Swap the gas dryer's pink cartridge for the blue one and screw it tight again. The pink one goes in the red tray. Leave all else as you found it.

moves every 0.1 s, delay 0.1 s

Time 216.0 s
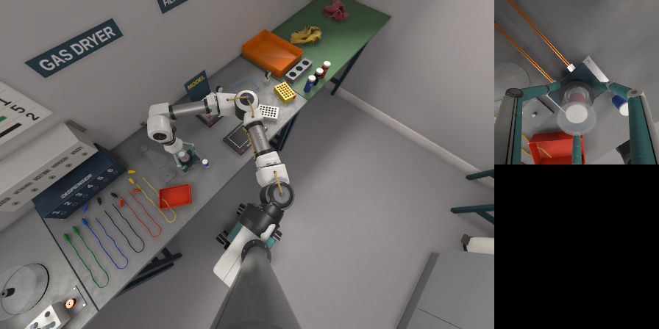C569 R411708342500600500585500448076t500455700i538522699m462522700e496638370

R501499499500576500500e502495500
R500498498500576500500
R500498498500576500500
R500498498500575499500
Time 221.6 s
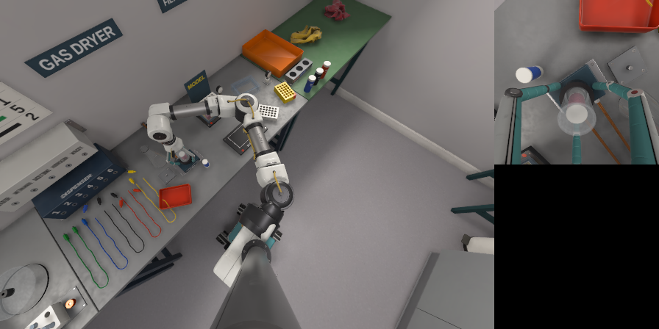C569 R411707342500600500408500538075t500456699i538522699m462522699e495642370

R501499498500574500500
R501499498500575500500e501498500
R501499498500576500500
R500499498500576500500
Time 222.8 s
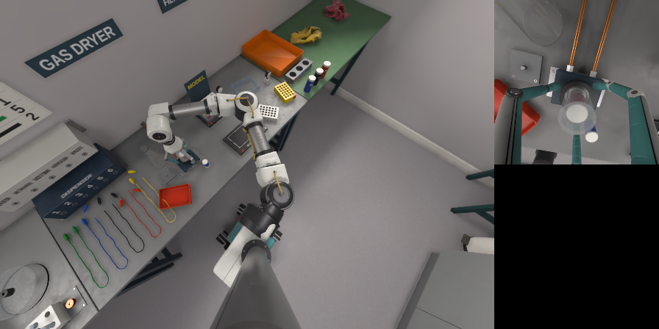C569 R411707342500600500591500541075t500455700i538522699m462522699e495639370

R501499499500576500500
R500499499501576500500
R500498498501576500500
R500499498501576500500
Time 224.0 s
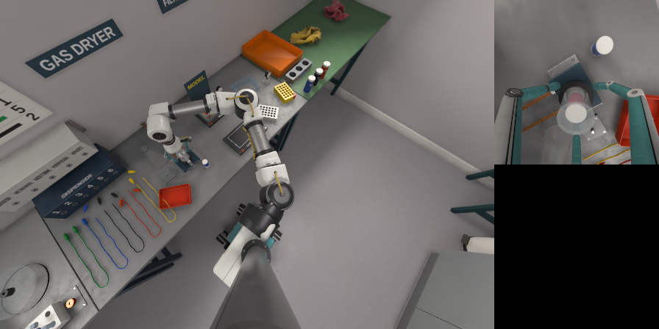C569 R411707342500600500466500406075t500455700i538522699m462522699e496635370

R501499498501566500500t500505500i496498500m504497500e502494500
R501499499501554500500t500505500i496497500
R501499499500536500500t500505500i496497500m504498500
R500498498500519500500t500505500i496498500m501500500
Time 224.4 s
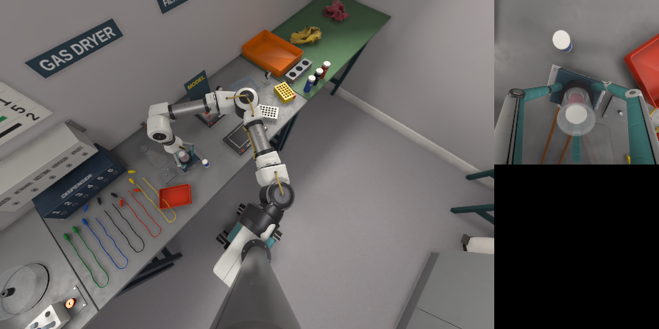C569 R411708342500600500415500447067t500460700i534520699m465520699e496634369

R500499498500498500500t500504499m504497499
R500499498500480500500t500511497i486493497m514491497
R500499498500460500500t500518496i476488494m523485494
R500498498500446500500t500520495i475486493m526486493
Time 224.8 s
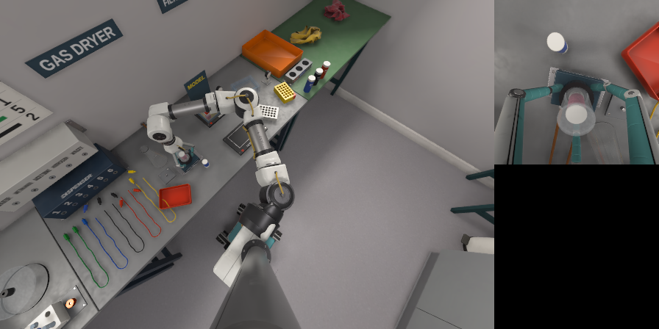C569 R411708342500600500415500447063t500462699i532519699m466519699e496634369

R500498499500436500500m527487494e500503501
R500497498500431500500t500519496i477486494
R500497498500429500500
R500497498500429500500
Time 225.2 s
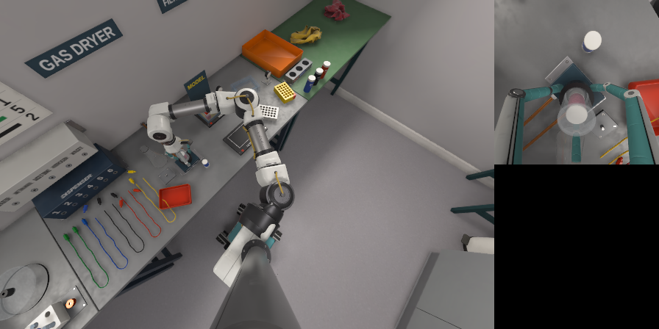C569 R411707342500600500464500407062t500463699i532519699m466519699e496635369

R500497498500429500500
R500497497500428500500
R500497497500428500500
R500497497500428500500e500505501
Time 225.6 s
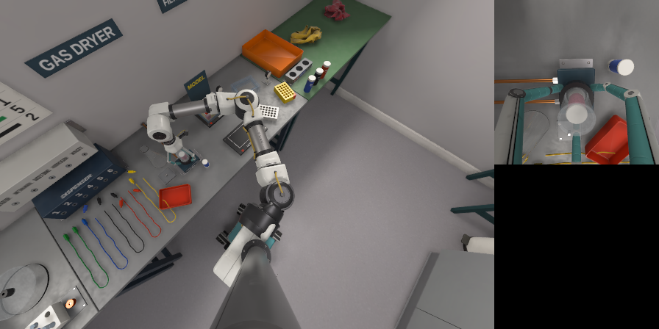C569 R411707342500600500536500407062t500463699i532518699m466519699e496636369

R500497497500428500500
R500497497501428500500
R501497497500429500500i475486493m526488493
R501497497500429500500e502503501
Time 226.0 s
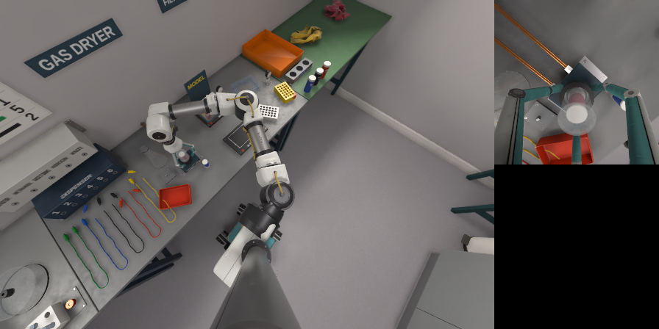C569 R411707342500600500589500455062t500463699i532518699m467519699e496637369

R501496497500429500500
R501496497500430500500
R501496497500437500500
R501496497500448500500
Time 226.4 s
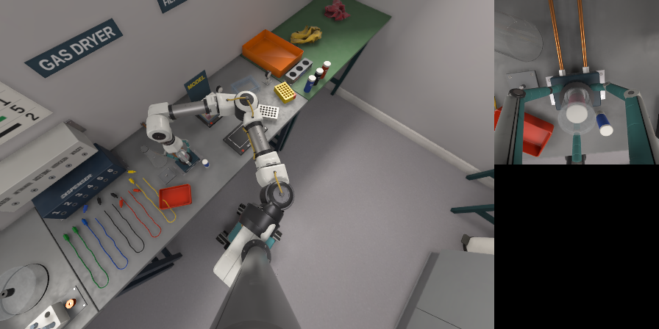C569 R411707342500600500597500525062t500463699i533518699m467519699e495639369

R501496498500465500500
Ri474487493
hold
hold
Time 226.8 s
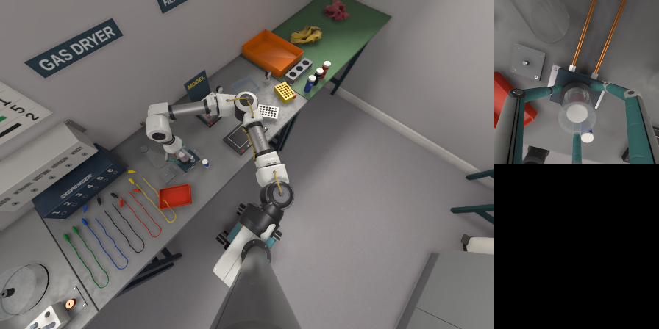C569 R411706342500600500580500560062t500464699i533518699m467520699e495639370

hold
hold
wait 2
R501500498t500509499i487494498m513493498
R501501498t500499500i500500501m500500501
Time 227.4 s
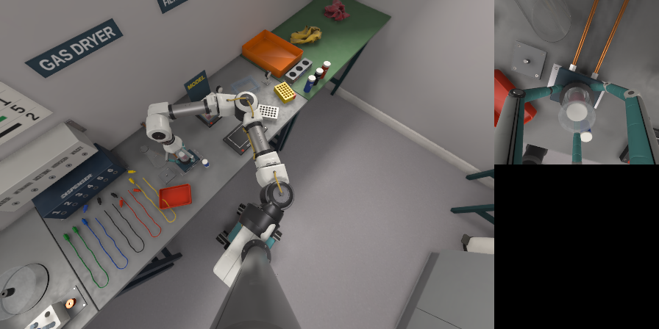C569 R411706342500600500580500560062t500464699i533518699m467520699e495639370

Ri501500500m499500500
Rt500499500i501500500m499501500
R500496499t500499500i501501499m498501499
R500490499t500498500m498502500
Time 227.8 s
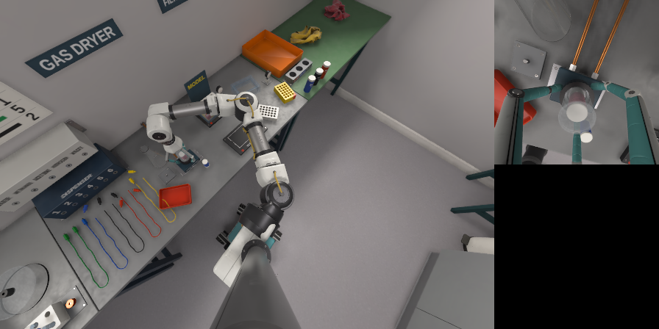C569 R411707342500600500580500560067t500461699i535519700m466521700e495640370

R500482498t500495500i503503500m497501500
R500476498
R500472498m498500500
R500471499t500503501i497498500m502498500
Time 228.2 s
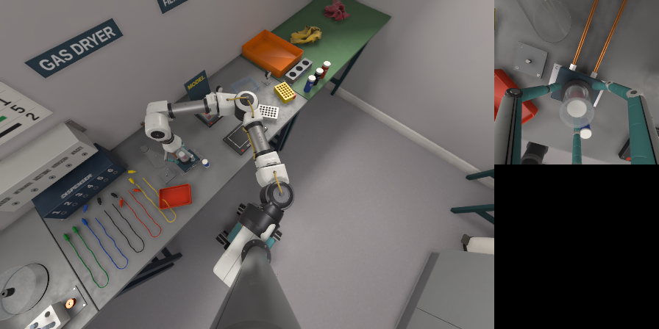C569 R411702342500600500580500560075t500456699i538522700m463522699e495637370

R500475499t500509501i492495500m508495500
R500481498t500512500i490494500m510494500
R501488498t500512500i489494500m510494500
Rt500502500i498499500m502499500
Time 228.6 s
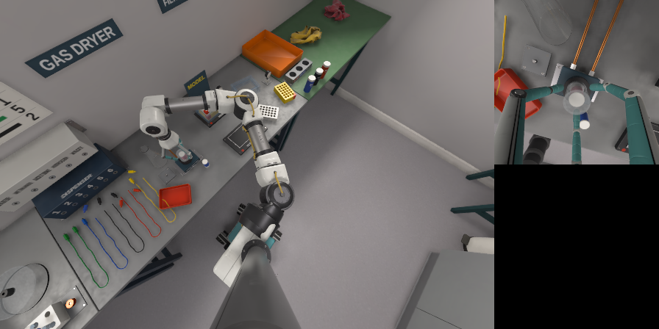C569 R411696342500600500580500560058t500465700i531518700m470518700e495635369

Rt500507499i491495498m509495498
Rt500505500i496498500m504498500
Rt500500501i501500500m499500500
Rt500505498i492495498m507495498
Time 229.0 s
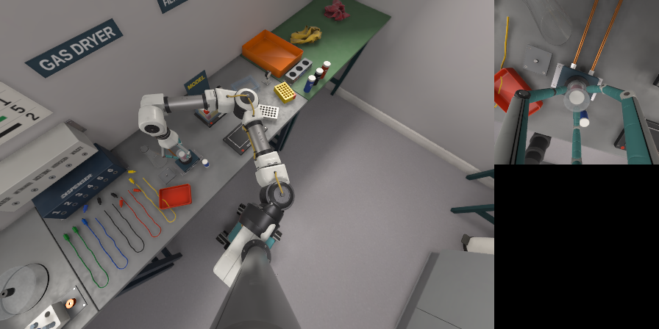C569 R411695342500600500580500560045t500472700i526515699m475515699e495635369

Rt500512496i484490495m516491495
Rt500517495i478488493m522488493
hold
Rt500515496
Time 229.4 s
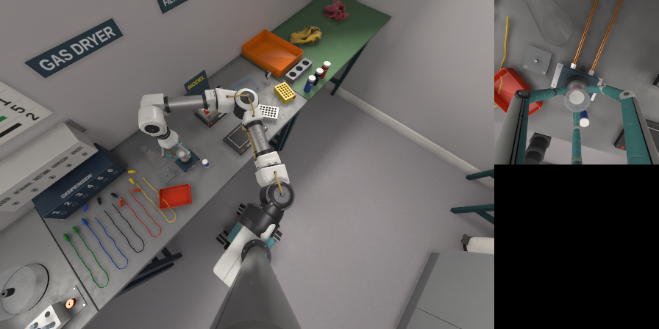C569 R411695342500600500580500560043t500473698i525514699m476514699e495635369

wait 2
R500496498
R500492498e502496500
R500484498e501493499
R500476499e501489498
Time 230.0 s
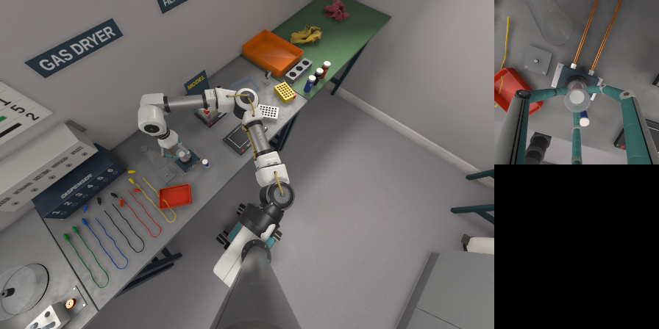C569 R412694342500600500580500560043t500473698i525514699m476514699e495634369

R500464499e499484496
R500454499
R502447500
R504445503
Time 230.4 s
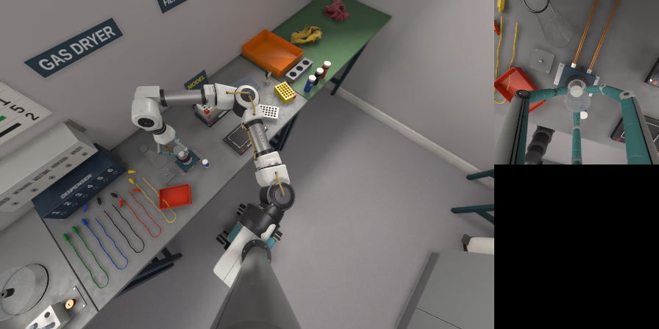C569 R412683342500600500580500560043t500473698i525514699m476514699e495629368

R510449511e513474496
R518457521e522476499
R528470533e533484504
R536484543e542496509
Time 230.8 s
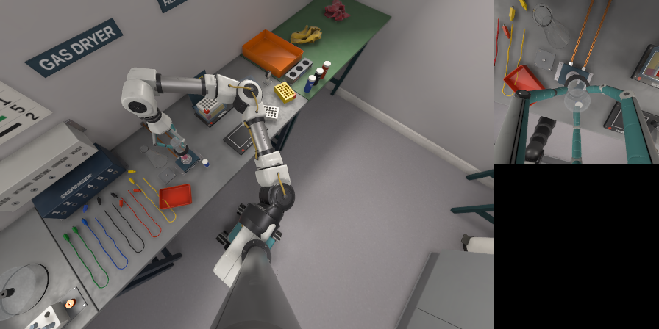C569 R416668348500600500580500560043t500473698i525514699m476514699e499621367

R540501549
R541515550t500514497i478489493m522489493
R537531544
R530544536
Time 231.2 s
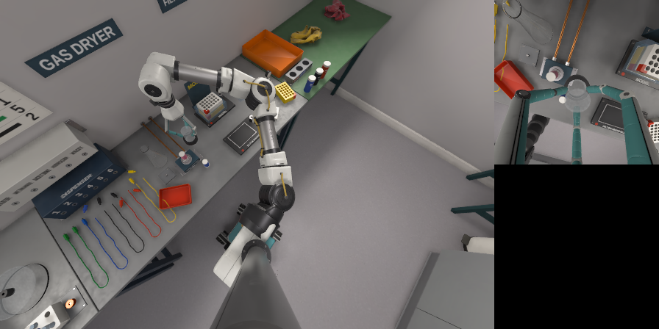C569 R427670362500600500580500560043t500474699i525515699m476515699e512624370

R521556525
R514564515
R508566507
R504563502e513524505
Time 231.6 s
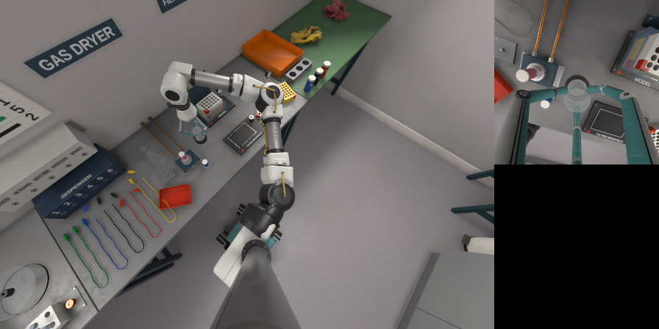C569 R432686369500600500580500560043t500474699i525515699m476515699e518630372

R502555500
R501545498
R500533498
R500522498
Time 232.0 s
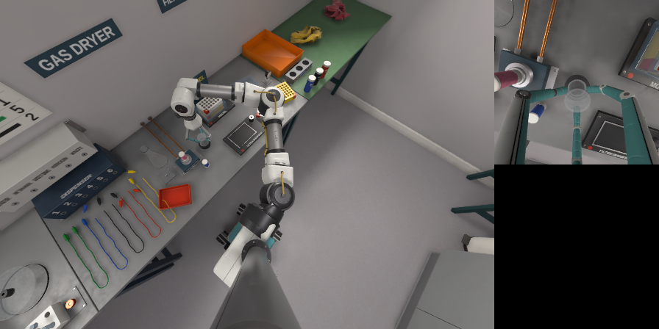C569 R433703369500600500580500560043t500474699i525515699m476515699e521637373

R500514498
R500508498
hold
R501503499
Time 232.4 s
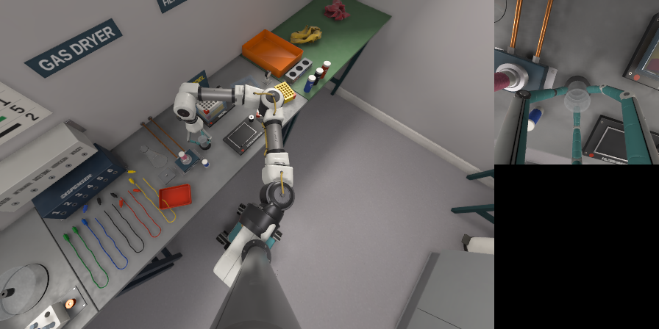C569 R433707369500600500580500560043t500474699i525515699m476515699e521639374

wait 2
R501502499t500507498i489495497m511495497
R501500499t500501500i500500501m500500501
R501499499t500499500i501500500m499500500
R501498499t500498500i501501500m499500500
R500496499t500498500i501501500m499501500
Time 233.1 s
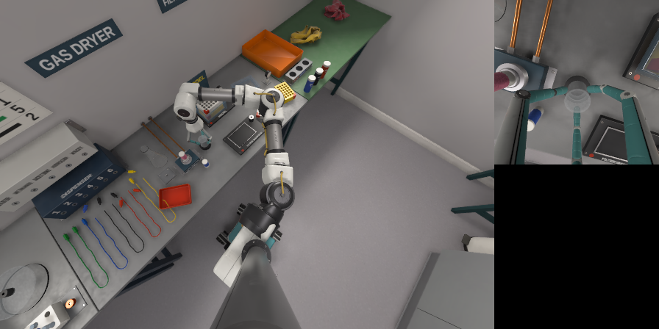C569 R433707370500600500580500560046t500473699i526516700m474516699e522639374

R500491498t500497500i502501500m498501500
R500482498500500501500t500491500i507504500m493504500
R499472496t500488500i509505500m491505500
R498465493501500504500
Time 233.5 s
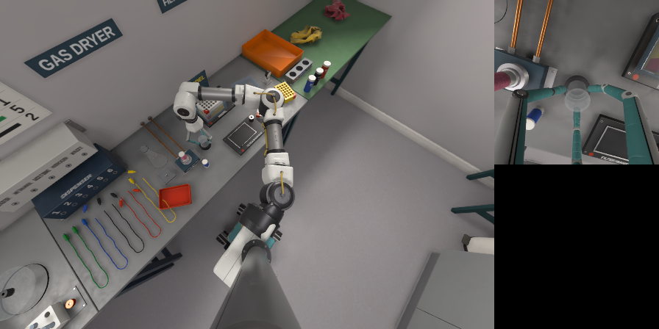C569 R433706369500600500580500560055t500467699i529517699m471517699e522639373

R496462487502500507500m496502500
R493466480503500511500t500499501
R490471473504500515500t500499501i501500500
R487479467505500519500
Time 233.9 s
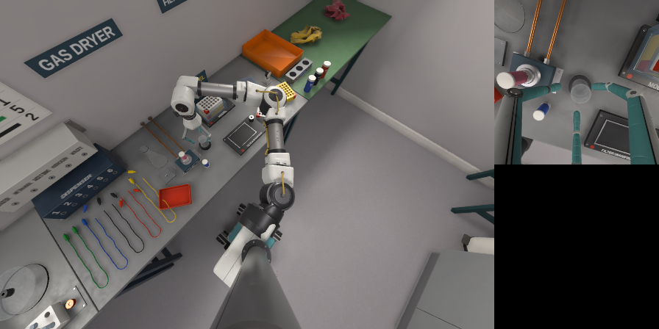C569 R431695366493600502580505560071t500458699i536521699m464521699e524636373

R485484463506500522500e525501499
R484487460506500524500e527503499
R484489459506500525500t500503500i498499500m502499500e526502498
R484491459505499524500t500509500i493496500m507496500
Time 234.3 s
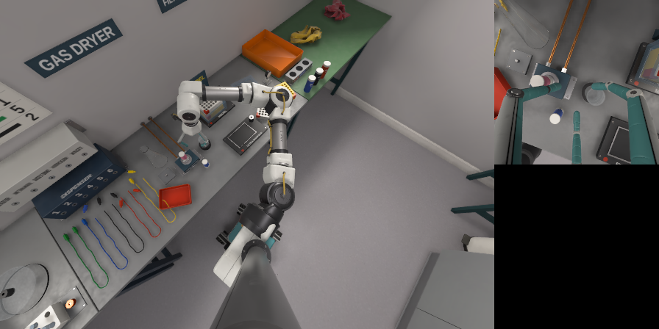C569 R425690356471595509577518561072t500458700i536521699m464521699e531636373

R484493460505499524500t500502500i497498500m502498500
R484499465505499521500t500508499i490494499m510494499
R484506470504500518500t500505500i497498500m503498500
R485516478503500514500i497498500m503498500
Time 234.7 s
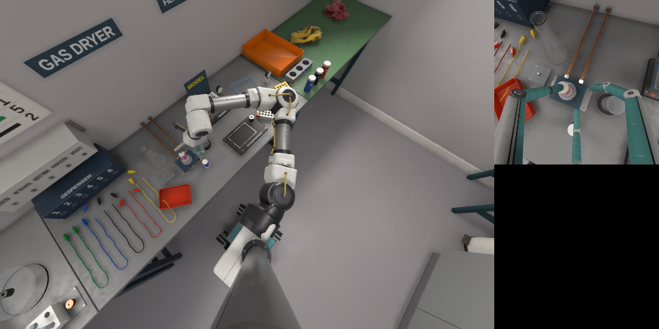C569 R418687346449585514571532563053t500466699i528516699m472516699e535636372

R486524485502500509500t500506499i493496499m507496499
R489528491t500500499i500500501m500500501
R492526496t500502500i500500501m500500501
R494521498t500506501i497498501m503498501
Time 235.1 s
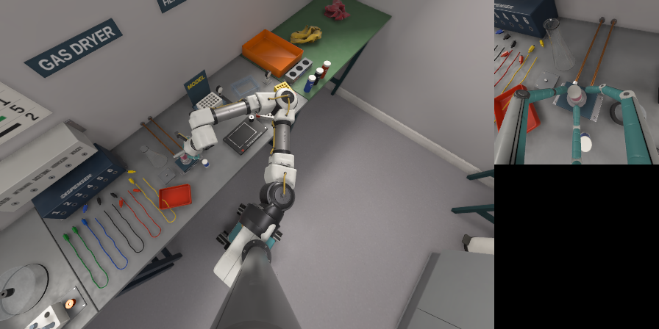C569 R414693342442580516568537563043t500471699i524514699m476514699e533639373

R496514499500500501500t500510501i490494500m510494500
Rt500510500i490494500m510494500
R499503499t500503498i496498498m504498498
Rt500507496i491495495m508496496
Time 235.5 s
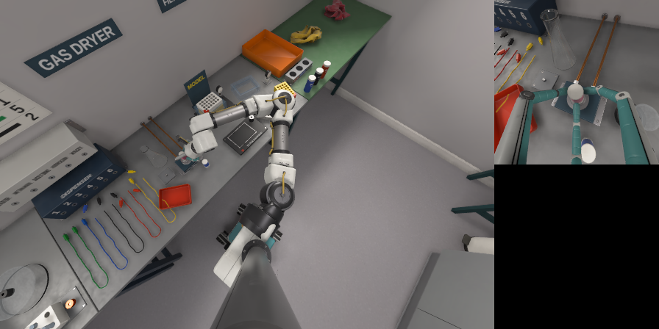C569 R412698342440579516567538563030t500478700i518510700m482510700e532641373

Rt500513495i484491493m514492494
Rt500514496i484491494m515492495
Ri484490494
Rm515492495
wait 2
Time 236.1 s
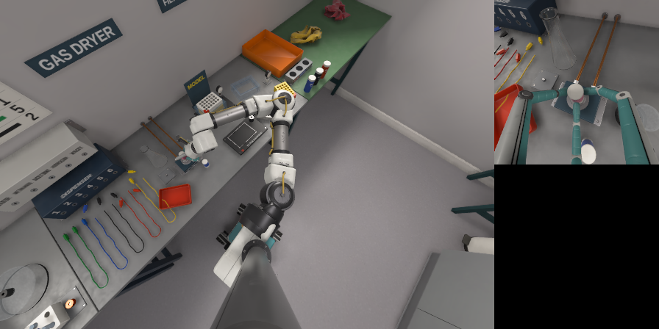C569 R412698342441579516567538563028t500479698i517510698m483509698e532641374

R500498499
R500496499
R500491499
R500485498
R500475496
R498465492501499500500i486486494
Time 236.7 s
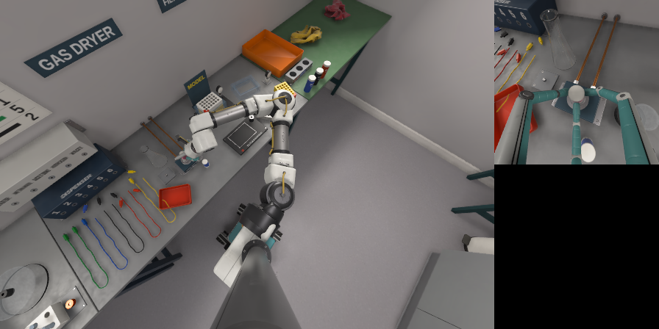C569 R413697342441579516568538563027t500480698i516512698m483509698e533641373

R496459482500498499500e490481498
R494461469500497498500t500509497i488488495m511494496e478477497
R491468454499496497500t500507498i491490496m507497497e466475496
R488477441500495496500m507497498e454474495
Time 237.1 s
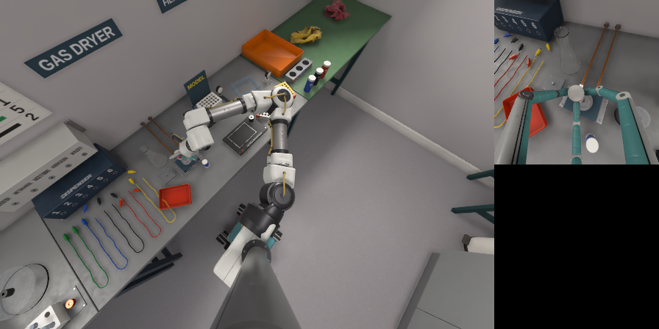C569 R411686337441580515567537564026t500479698i517510698m485509698e529636373

R487490432499494495500m506497498e444477492
R485502427499494494500e436480489
R486513425499494494500e434486487
R485521426499494494500e432489483
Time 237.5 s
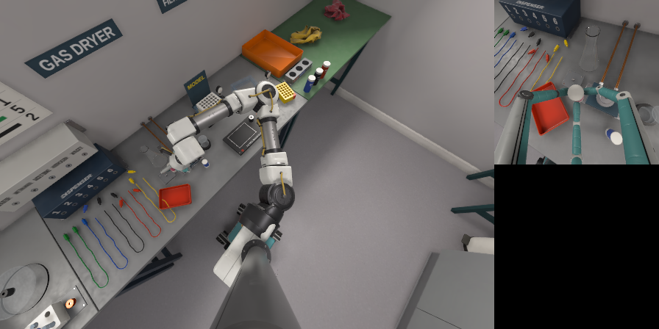C569 R406684315445583510565534568027t500479698i518510698m485509698e507627370

R487527432499494495500
R489531439499494496500
R492533452499495497500
R494533465
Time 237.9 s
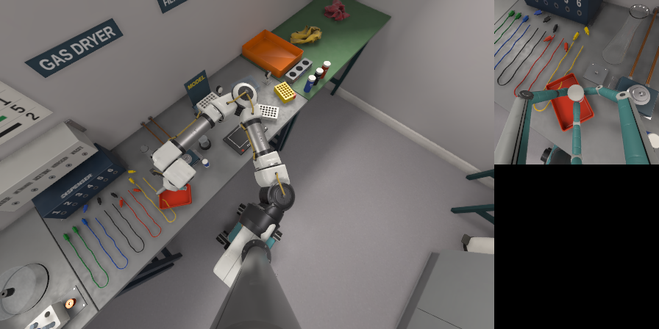C569 R403692298449586507563531571027t500479698i518510698m485509698e492625366

R497529479499498498500
R499523489
R500514495
hold
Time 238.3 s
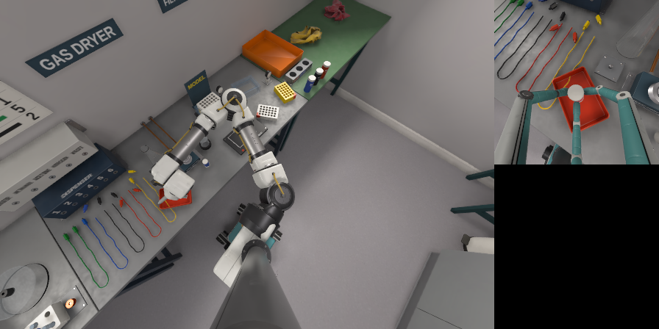C569 R402700291450587505562531573027t500479698i518510698m485509698e483628363

Ri490489496m505497498
hold
hold
R500502498
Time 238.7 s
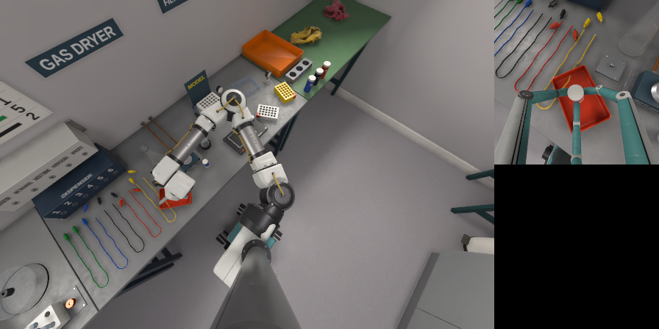C569 R402702291451587505561531573027t500479698i518510698m485509697e482629363

R500505498
R500511498
R500515499
R500519499e500507501
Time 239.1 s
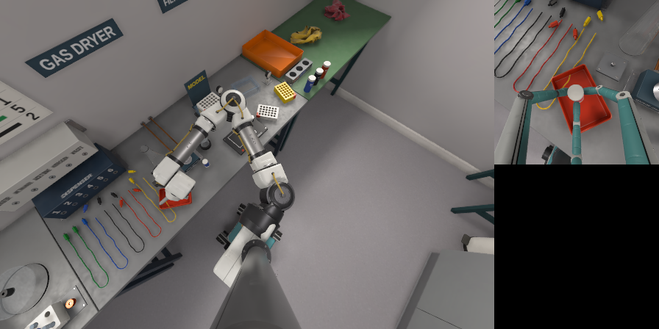C569 R402704291450587505561531573027t500479698i518510698m485509697e482630363

R500520499e499508500
R500517498e499508501
R501514498m504498499
R500509498
